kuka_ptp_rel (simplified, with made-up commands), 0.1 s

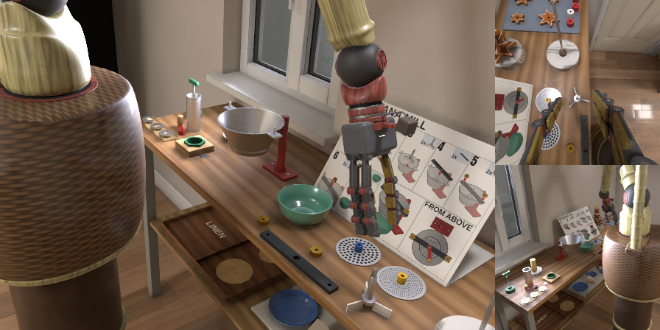R joints 51 44 10 100 -63 22 -78, 373 -564 193, -11 -40 -91, -99 10 7, 63. Torso joints 414. Base. Camera -289 -885 665, 62 62 -48, 73 -69 5

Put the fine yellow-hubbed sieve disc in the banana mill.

PTP_REL {A1 0.25, A2 3.51, A3 -2.62, A4 -2.69, A5 11.08, A6 1.15, A7 -11.23}
GRIP(54.4)
